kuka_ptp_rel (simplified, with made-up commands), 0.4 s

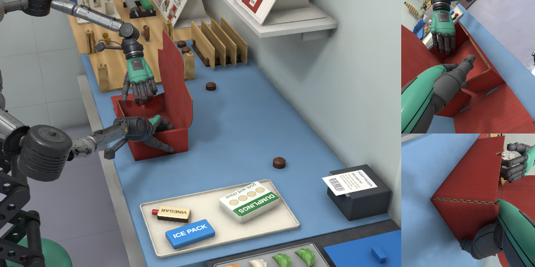R joints 73 56 -91 104 58 -19 -42, 555 -118 23, 68 -1 -73, 2 100 0, 11, tips 12 31 124, 21 57 124, 4 58 124, -12 55 121, -27 58 109. L joints 89 47 -97 85 121 -54 -68, 520 127 51, 3 -4 -100, 0 100 -4, 0, tips 64 -96 80, 23 -70 100, 5 -72 105, -13 -68 100, -31 -60 86. Torso joints 225. Base. Camera 236 -1527 975, 24 81 -53, 96 -29 -1

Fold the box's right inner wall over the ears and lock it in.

R: PTP_REL {A1 0.14, A2 0.20, A3 -0.07, A4 0.17, A5 0.13, A6 0.03, A7 -0.05}
R: GRIP(23.6)
R: SET_thumb({thumb_x 0.4, thumb_y -14.5, thumb_z 2.3})
R: SET_index({index_x 0.0, index_y 8.4, index_z 1.2})
R: SET_middle({middle_x 0.0, middle_y 7.2, middle_z 1.0})
R: SET_ring({ring_x -0.5, ring_y 9.3, ring_z -0.1})
R: SET_little({little_x 0.0, little_y 9.5, little_z 0.0})
L: PTP_REL {A1 0.03, A2 0.13, A3 -0.01, A4 0.18, A5 -0.08, A6 0.03, A7 0.07}
